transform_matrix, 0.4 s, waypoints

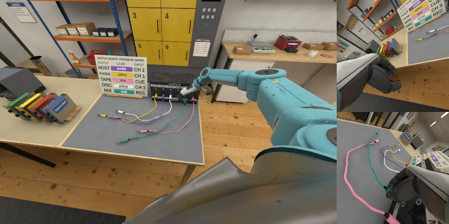R 545 -395 931, 4 -2 -100, 51 86 0, 7, tips 15 35 124, 23 58 125, 6 57 125. L 428 398 1123, 0 0 -100, -100 0 0, 24, tips 15 -28 124, 24 -67 126, 7 -66 125. Base. Head -28 48. Camera 110 -37 1450, 59 -31 -75, -47 -88 0
right matrix: -0.859 0.512 0.036 0.545 0.511 0.859 -0.022 -0.395 -0.042 -0.001 -0.999 0.931; gripper: 0.007; thumb: 0.015 0.035 0.124; index: 0.023 0.058 0.125; middle: 0.006 0.057 0.125
left matrix: 0.000 -1.000 -0.003 0.428 -1.000 0.000 0.001 0.398 -0.001 0.003 -1.000 1.123; gripper: 0.024; thumb: 0.015 -0.028 0.124; index: 0.024 -0.067 0.126; middle: 0.007 -0.066 0.125
base: 0.000 0.000 0.000
head: -0.488 0.844

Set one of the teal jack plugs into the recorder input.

right matrix: -0.857 0.514 0.035 0.553 0.514 0.858 -0.023 -0.401 -0.042 -0.002 -0.999 0.933; gripper: 0.000; thumb: 0.016 0.058 0.115; index: 0.021 0.047 0.121; middle: 0.005 0.045 0.119
left matrix: 0.000 -1.000 -0.002 0.428 -1.000 0.000 0.001 0.398 -0.001 0.002 -1.000 1.123; thumb: 0.015 -0.027 0.124; index: 0.024 -0.067 0.125
